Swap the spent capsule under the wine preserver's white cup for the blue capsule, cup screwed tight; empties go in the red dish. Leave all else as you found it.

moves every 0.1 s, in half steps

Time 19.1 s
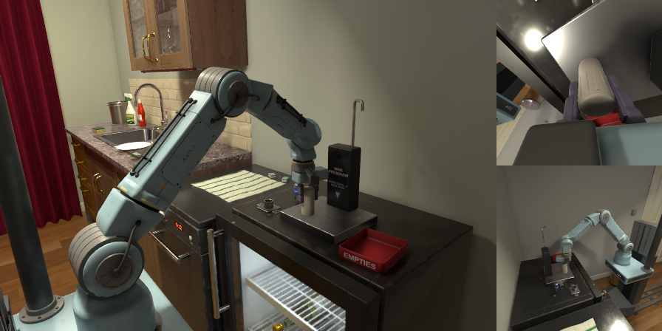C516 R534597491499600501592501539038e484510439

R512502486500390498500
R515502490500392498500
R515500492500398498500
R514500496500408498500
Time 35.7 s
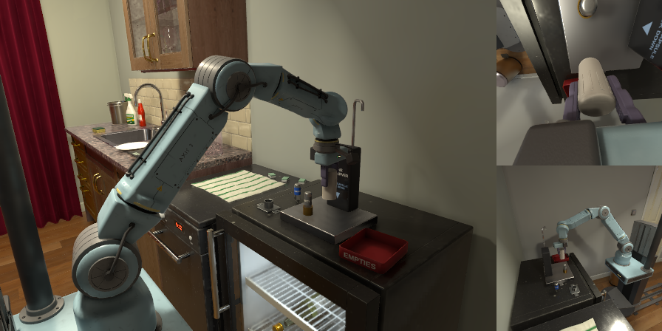C516 R548580473500600500574500567038e487505425

R500566500500534500500
R498560502500528500500
R498546502500522498500
R498524502500512498500
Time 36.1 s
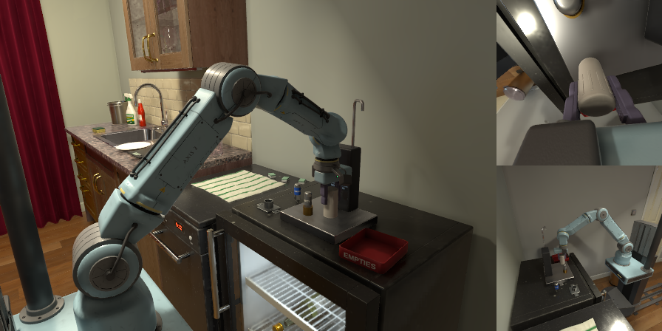C516 R548593473500600500587500549038e489508428

R498506500500504500500
hold
hold
R501508504500514500500
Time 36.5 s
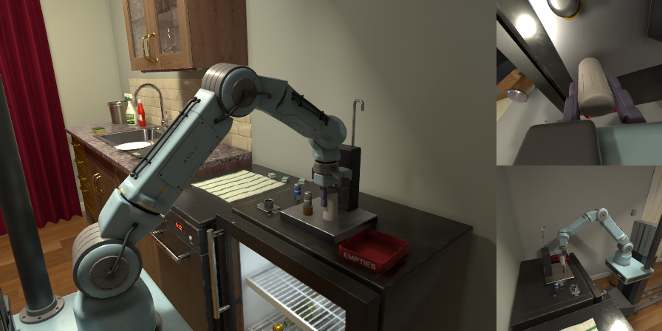C516 R547593473500600500588500547038e489509428

R499516506500526500500
R499520506500530500500
R498518502500526500500
R498514502500514500500
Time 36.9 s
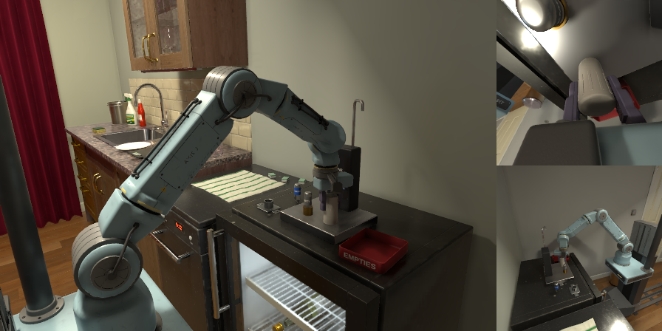C516 R547597474500600500595500531038e489510430

R498512502500506500512
R500506500
hold
hold
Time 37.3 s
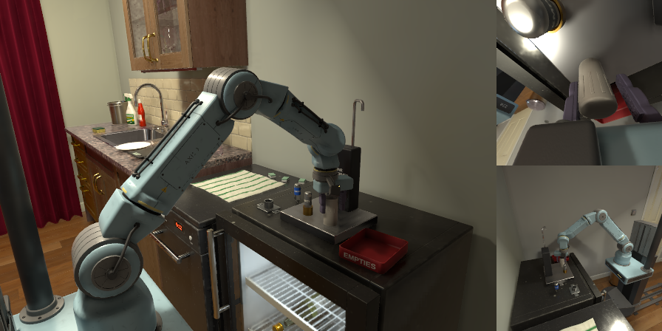C516 R547599474500600500597500526050e490510431

hold
hold
R494478501504506499500
R490456501508516497500
R492438503512524496500
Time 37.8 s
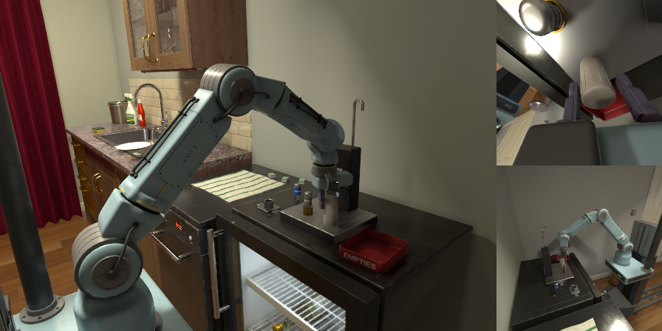C516 R546594474501600503598499521050e487508429

R497436508514530496500
R494452513516534496500
R487472520515536494497
R485490524515534494500
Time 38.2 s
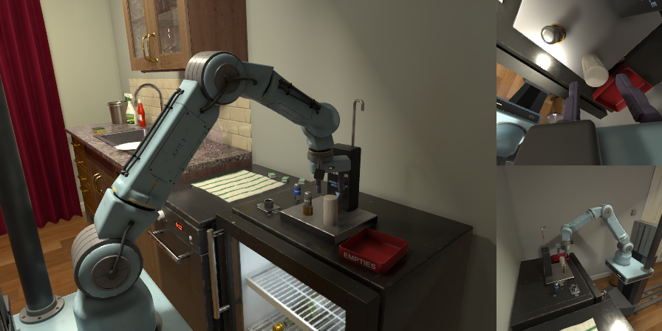C516 R544584477506599513600494496049e481502426

R483500525516534496495
R481502525516534496500
R482502527516534496500
R484502527516534496500
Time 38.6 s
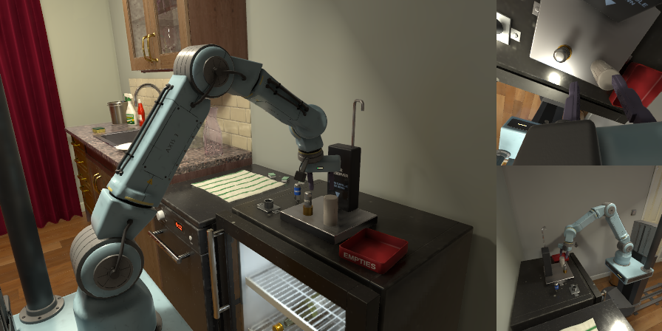C516 R541584482513597521596493473044e475499427

R484504527515534494496
R482504527515534494500
R481502525516534496500
R483502525516534496500
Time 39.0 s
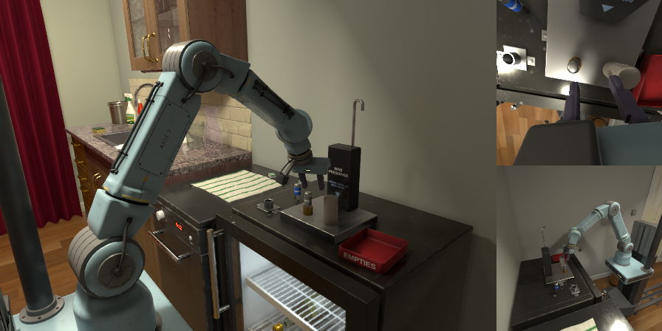C516 R537585488524593528584495445040e470497430

R483502525515534494497
R485502524513532494500
R487502520512528496500
R491502511508516499500
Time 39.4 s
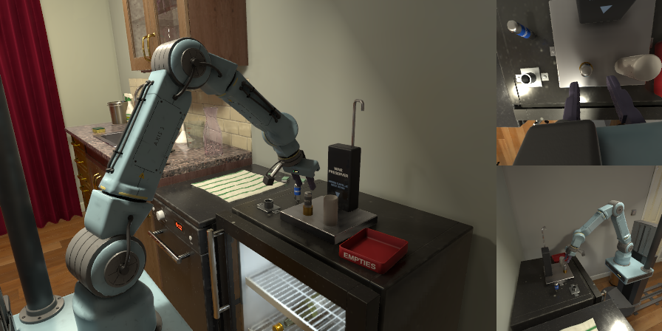C516 R533585493534589531568499427037e463496434

R497500505504506499500
hold
hold
R506516503
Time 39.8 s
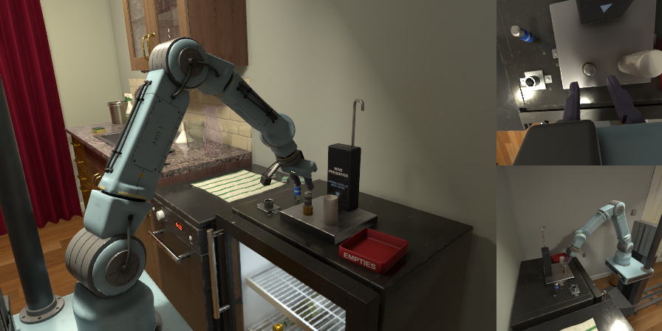C516 R533585494535588531566501425037e463495434

R513532508498500500497
R518542514
R516542514500498498496
R516538512
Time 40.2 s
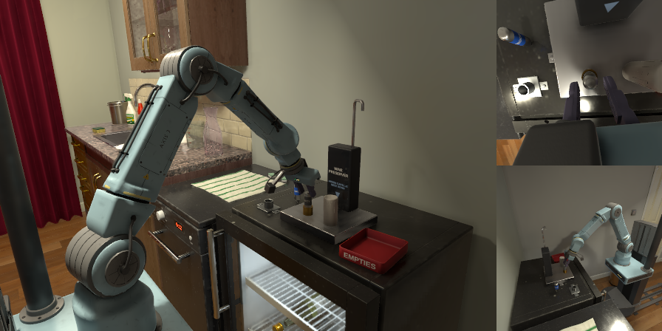C516 R536593496535588531566500425033e468500439

R514532510500500500500
R511524505
R510514501
hold
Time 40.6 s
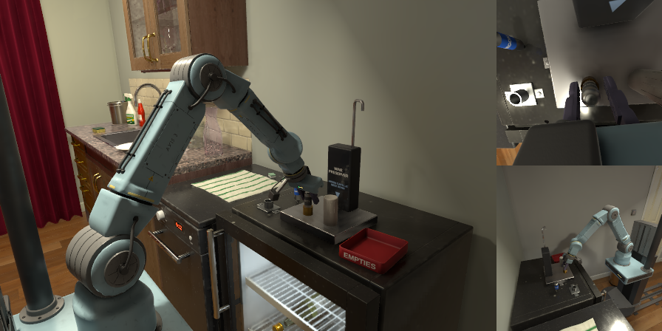C516 R539599498535589531566500425033e471503441

hold
R500500498500500500467
hold
R500500500
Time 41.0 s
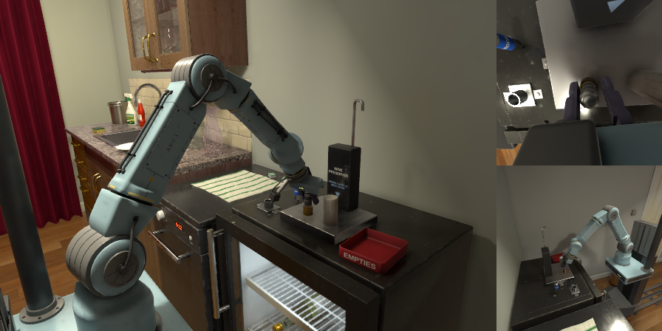C516 R539599497535589531566500425025e472503441

hold
hold
hold
hold
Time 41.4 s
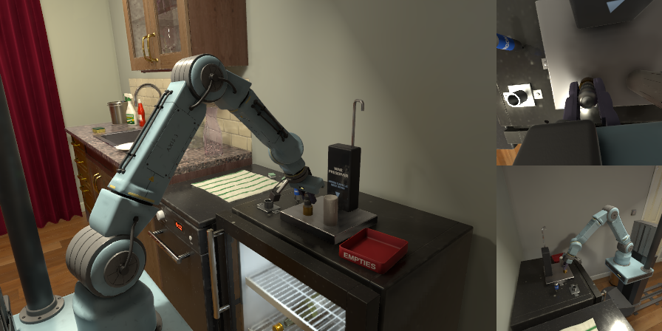C516 R539599497535589531566500425020e472503441

hold
R500482500
R500464500
R500444500
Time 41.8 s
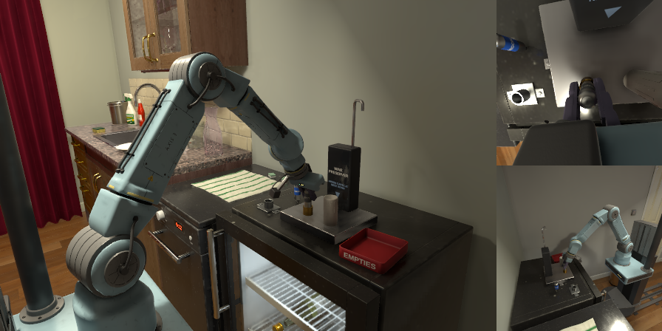C516 R539596497535588531566500425020e470502440

R504432497
R507414491500502500500
R513410480500504500500
R532432453500510500500
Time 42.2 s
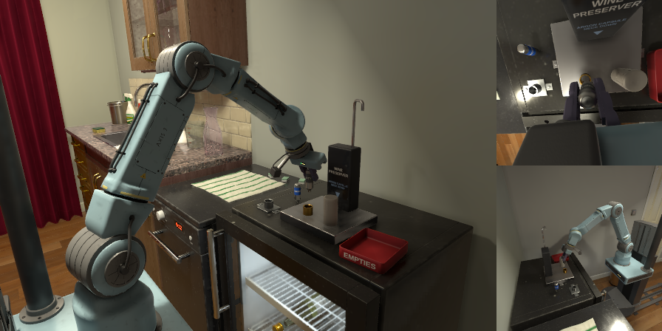C516 R540580496535588530566500425020e465497435

R552462426500518500500e503490475
R561486415500520500500e513496480
R561496415500520500500
R564500408500520500500
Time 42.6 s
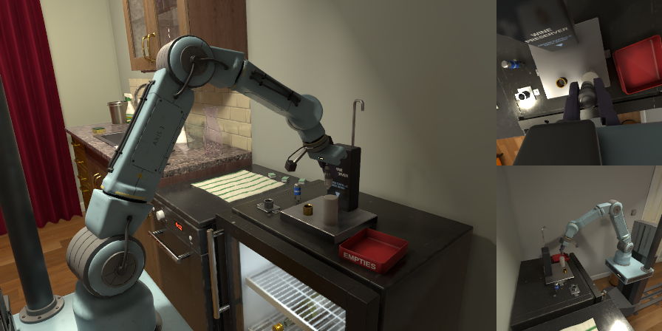C516 R553573478539588525554500416020e468495429

R562502409500520500500
R562504411500520500500
R561508413500520500500
R557528417500520498500
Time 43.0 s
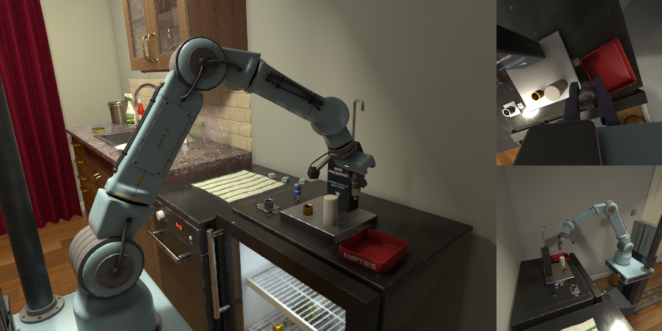C516 R567574459542589519541500409020e474497425

R549552429500516498500
R532576453500510500500
R516588473500506500500
R507574489
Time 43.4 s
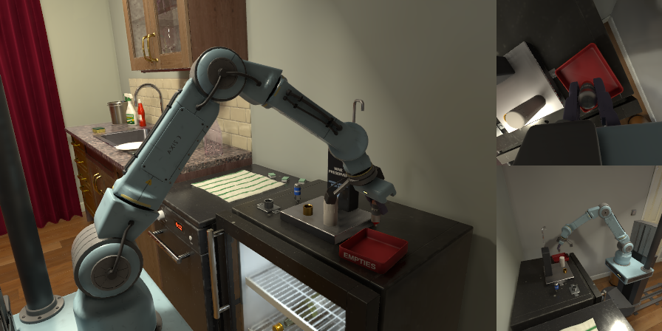C516 R575589448544588515533500406020e484502423

R502552498
R500524500
hold
R498500500
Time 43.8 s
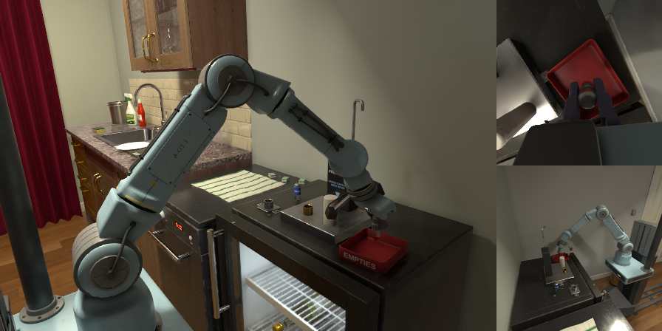C516 R575596447545588515532500405020e487505424

hold
R500502500
R500520500
R500540500
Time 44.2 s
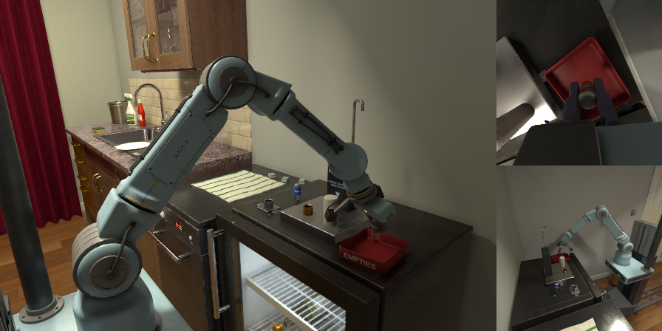C516 R575599447544588515532500405020e488505424

R500542502
R500530500
R498520500
R500514500500500502515
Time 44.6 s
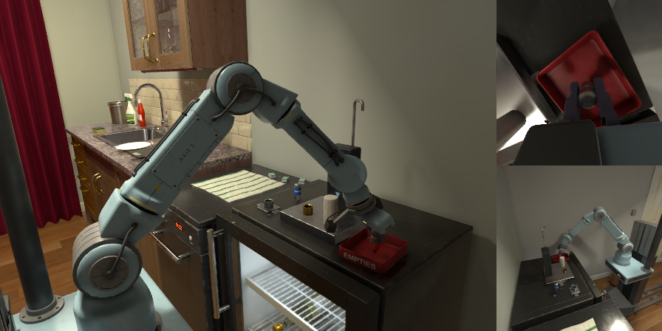C516 R575605448544588515532500405020e491508424

R500506500
hold
hold
hold
hold
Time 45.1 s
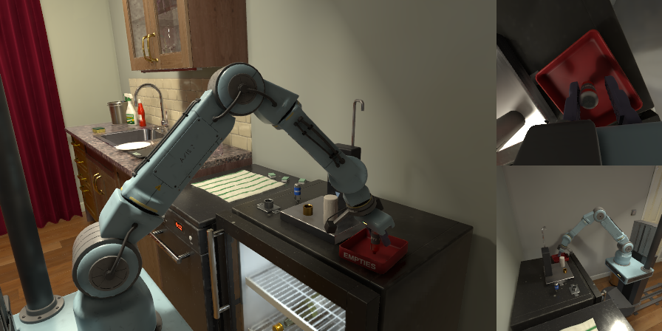C516 R575605448544589515532500405035e491509424

R492490503
R485476506
R473452506
R465432509
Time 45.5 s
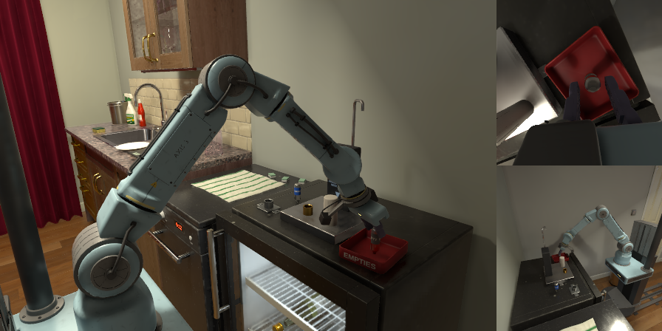C516 R571598449544589515532500405035e487505424

R462426534
R465432566
R463446584500494500500
R460456590500488498500
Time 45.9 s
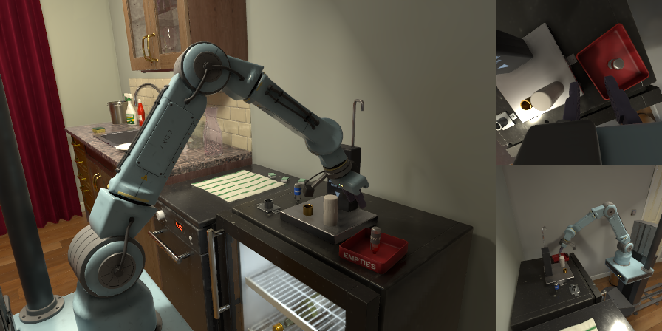C516 R562584462544588517535500406035e475499429

R461472594500482498500
R460486601502474498500
R458496601502468498500
R455498599502466498500
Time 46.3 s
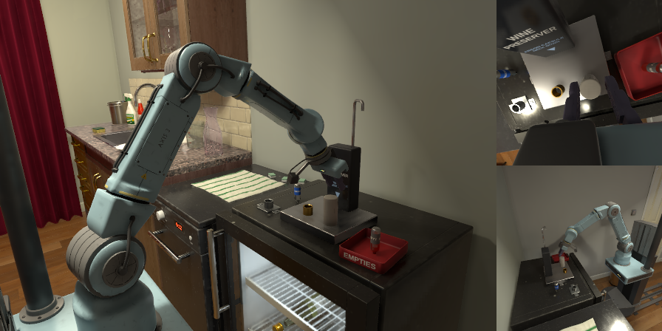C516 R554581481542588524551500414035e470498434

R454502601502466500500
R455504599502466500500
R457506599502470498500
R455512599502474498500
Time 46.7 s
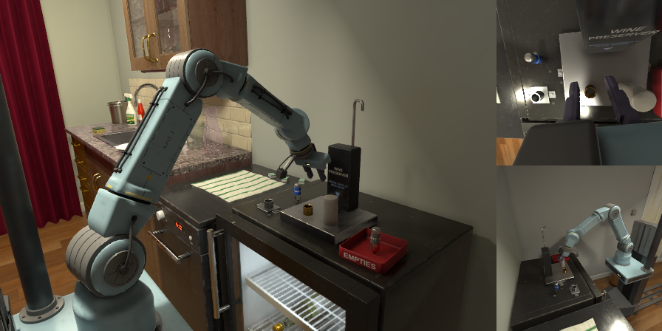C516 R542582505535587536572500430035e470501439

R455520599502480498500e494526547
R459526595502484498503e491530554
R460532590502490500500
R465534584502494500500
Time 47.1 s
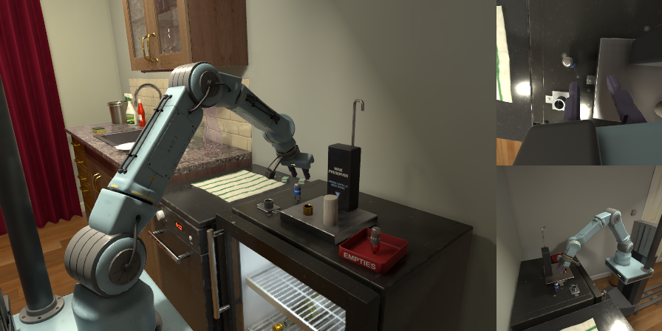C516 R533588525531586540579500438038e468507450

R473530566
R482522543
R491510519
hold
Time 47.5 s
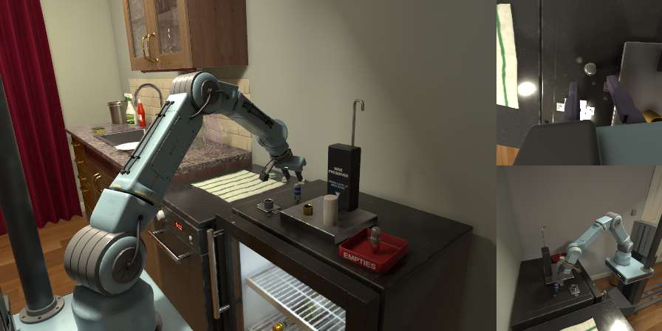C516 R529593534531586540579500439038e467512457

hold
hold
R507516507
R516530512
R520542515
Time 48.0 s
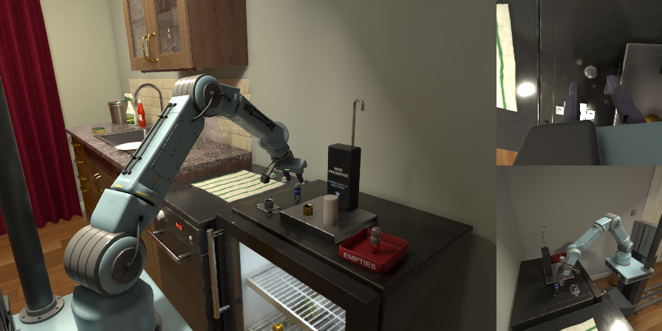C516 R530595534531586540579500439038e468515459

R518542516500500500495
R516540516
R514534514
R511522509
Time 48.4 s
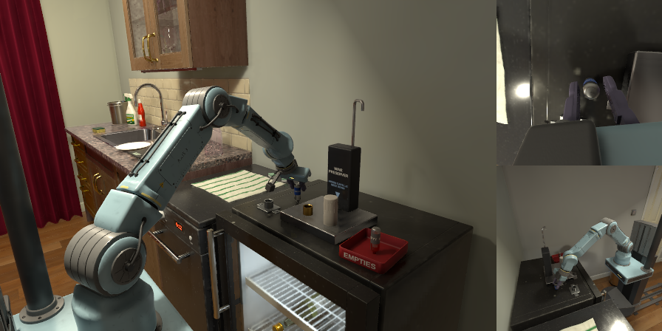C516 R534603538531586540579500439033e472522463

R508514503
hold
R502502500
R500500500500500500467
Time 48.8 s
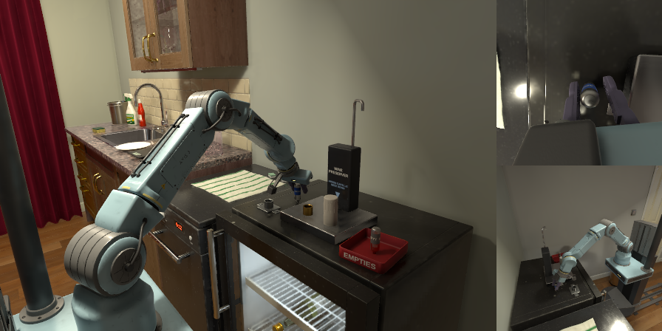C516 R536606539531586540579500439033e474523464

hold
R500500498
hold
hold
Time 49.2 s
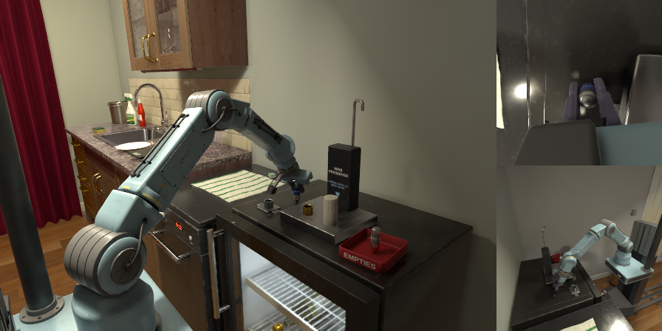C516 R536606538531586540579500439020e474523463

hold
hold
hold
R500480500
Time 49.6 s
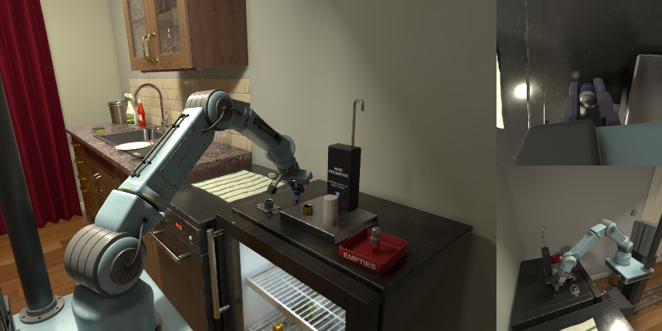C516 R536606538531586540579500439020e474523463

R500456500
R500428500
R501416494500502500500
R502422467500506500500
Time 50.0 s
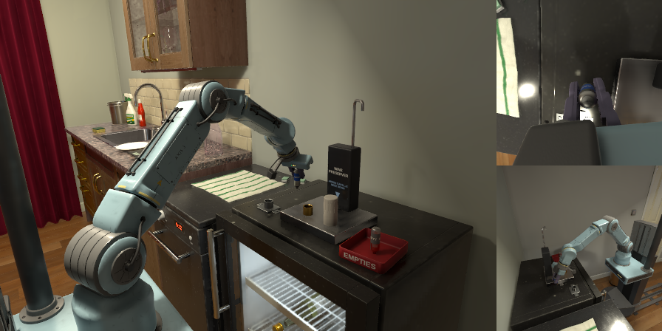C516 R536590537532586540578500438020e471518460

R503442437500508500500
R506468414500510500500
R508490402500512500500
R508500396500514500500
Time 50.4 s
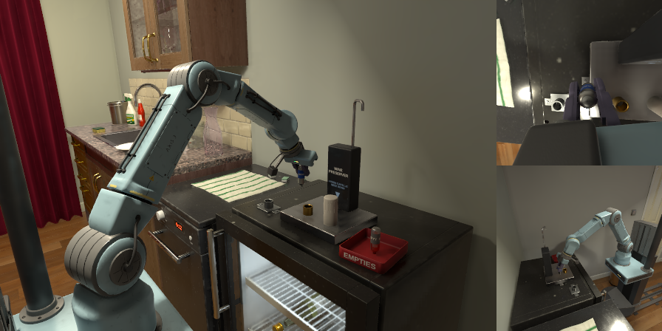C516 R538584518535586538573500432020e467506449

R508502398498514500500
R507506406498512500500
R505512419500510500500
R503520447500506500500
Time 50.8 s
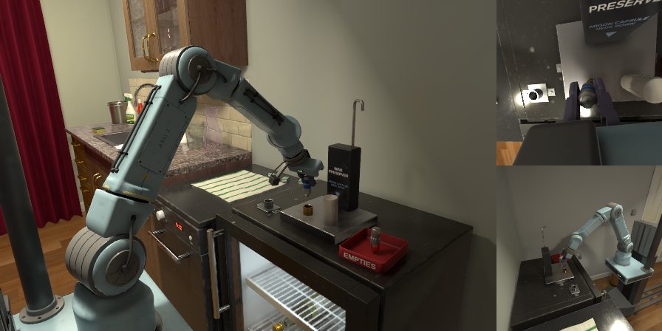C516 R539586500538586534567500426020e466499439

R501526478
R501520496
hold
R500498500500502500500
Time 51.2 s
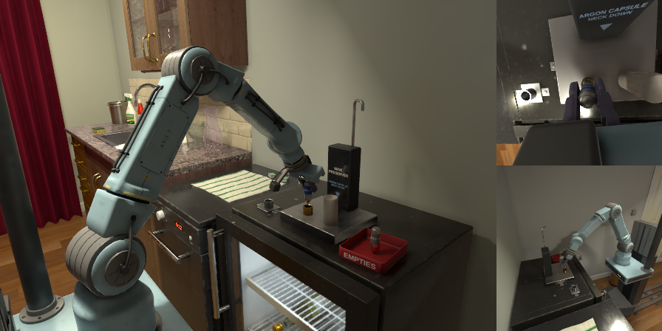C516 R539589497538586534567500425020e467499438

hold
R500500500
R500502498
R500514500
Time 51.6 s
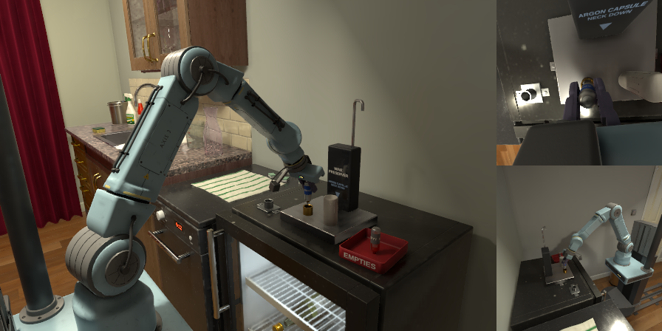C516 R539590497539586534566500425020e467499439

R500526502
R500532500
R500528500
R500526500
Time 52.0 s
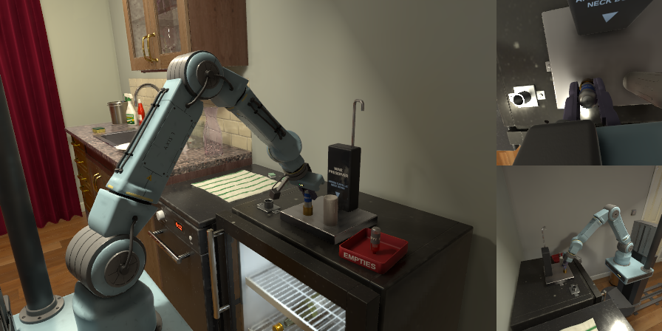C516 R540596497538586534566500425020e470502440

R500522500
R500514500
hold
hold
R500504500500500502515
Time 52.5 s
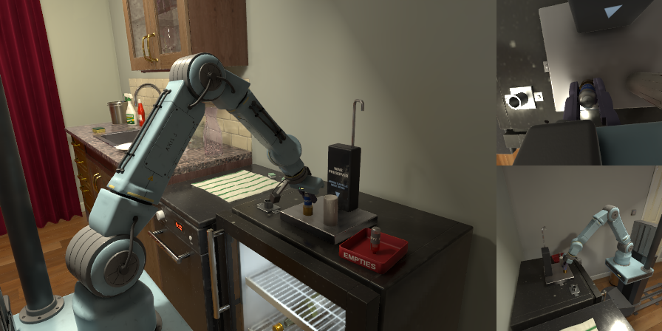C516 R540598498539586534566500425020e471503441

hold
hold
hold
R498492502500498500500
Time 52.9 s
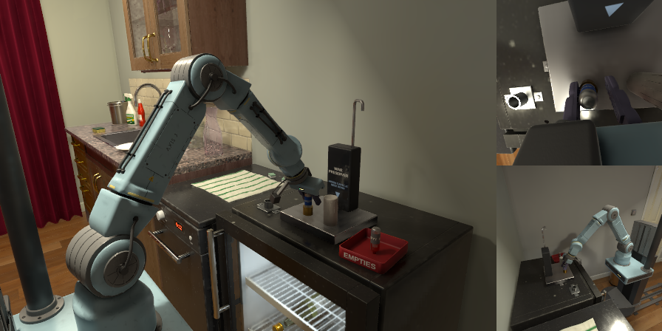C516 R540599498538586534566500425035e471503441

R493478505498494500500
R491458505494488501500
R494438501488478504500
R501436492486472504503
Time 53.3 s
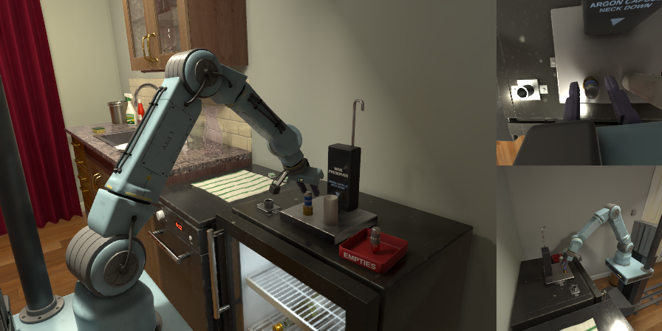C516 R538590498534588533573498432035e469500438

R504454483484470504503
R503474479485468506500
R505488475485468506500e516502486
R508496473485468506504
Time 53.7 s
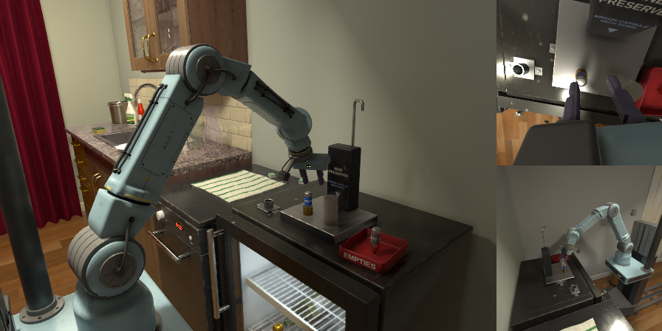C516 R539583494523593530587494451038e471499433

R507500475484468504500
R508502471482468504507
R508502471483470506500
R508502471485470506503
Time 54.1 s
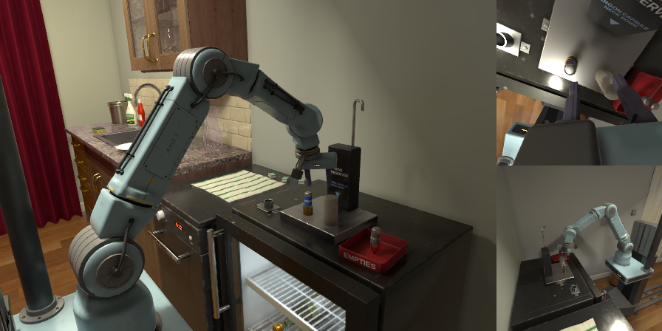C516 R541583488513597522596492474045e476500431

R510502470484468504500
R508502471484468504500
R508502471485468506500
R510500468485470506505
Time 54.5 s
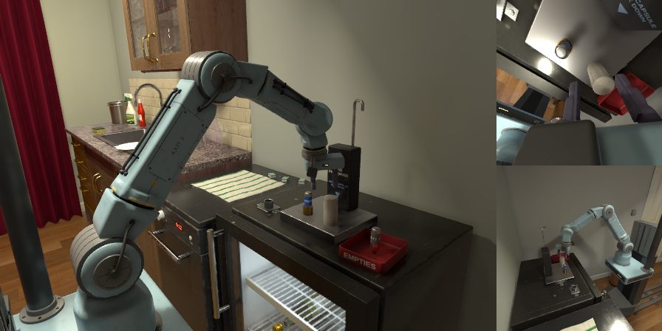C516 R542584482507599514600494496048e480502429

R510500470485470506500
R510502472484470504500
R510502472484472504500
R507500479488478504500
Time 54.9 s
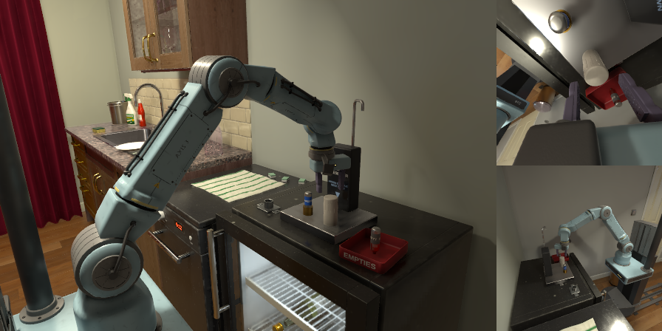C516 R545584475501600502598499522053e483504429

R503500492
R500500498500498500503
hold
hold
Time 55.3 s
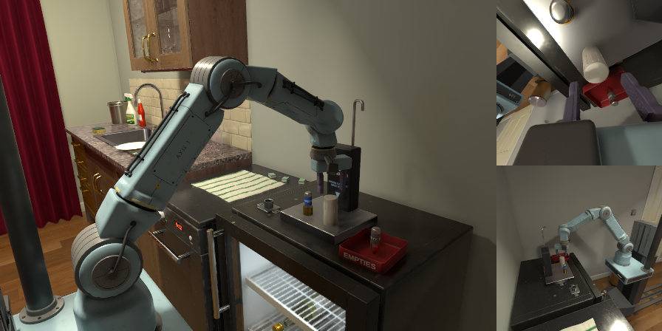C516 R545584474500600500596500527056e484505428

hold
hold
R502516502
R505534505498500500496
R503546506
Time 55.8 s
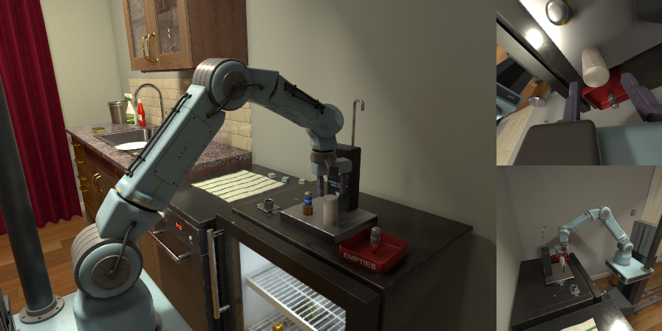C516 R546587474500600500596500527054e485506429

R502550502500500500496
R502544500
R502534502
R504522501
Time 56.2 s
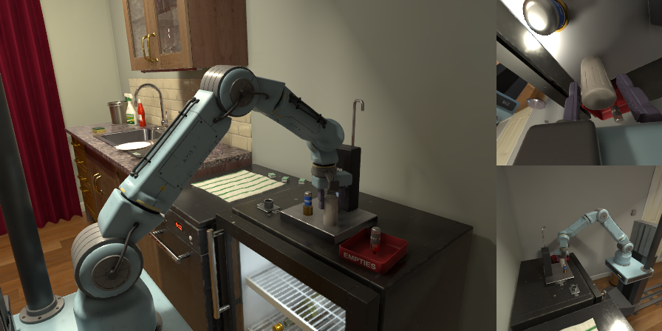C516 R546597475499600500596501526050e488509431

R506514501
hold
hold
R500500500500500500460
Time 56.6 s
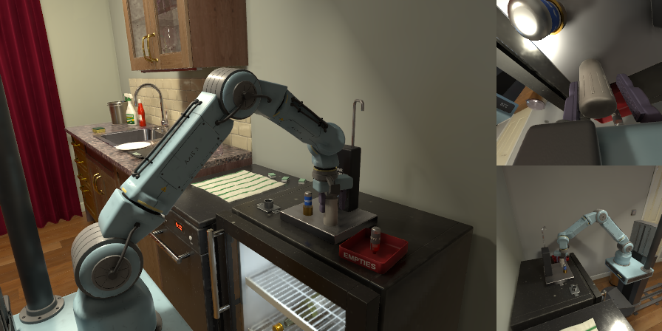C516 R547598475500600500596500526050e489510432

R500500500500500500460
R500500500500500500460
R500500500500500500460
R500500500500500500490
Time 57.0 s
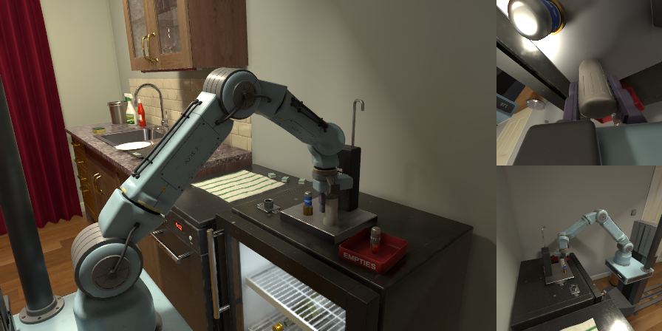C516 R547599475500600500596501526038e489510432

R500500500500500500490
R500500500500500500490
hold
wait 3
R500478498500492500500
